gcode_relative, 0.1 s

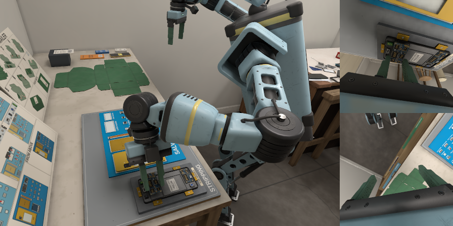R 425 77 271, 0 0 -100, 0 100 0, 110. L 214 678 54, -33 28 -90, -68 -73 2, 31. Base. Camera 50 990 518, 32 -77 -56, -91 -42 5

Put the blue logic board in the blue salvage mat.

T2 G91 G1 X16.6 Y-9.9 Z3.7 A0.0 B0.0 C0.0 S27.2
